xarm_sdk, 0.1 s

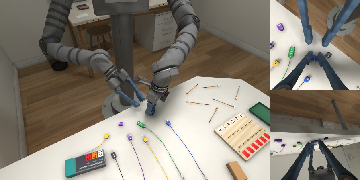R 584 19 823, 51 60 -62, -76 65 0, 26. L 622 69 795, -9 -11 -99, -76 65 -1, 17. Camera 1042 -61 1381, -69 10 -72, 14 99 -1
right.set_servo_cartesian([584.2, 18.6, 822.5, 179.7, 52.0, -130.4])
right.set_gripper_position(178)
left.set_servo_cartesian([621.8, 69.3, 795.4, -179.7, -8.1, -130.2])
left.set_gripper_position(117)

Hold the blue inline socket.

right.set_servo_cartesian([584.2, 18.7, 822.6, 179.7, 52.0, -130.4])
left.set_servo_cartesian([622.1, 69.5, 795.2, -179.7, -8.1, -130.1])
left.set_gripper_position(204)
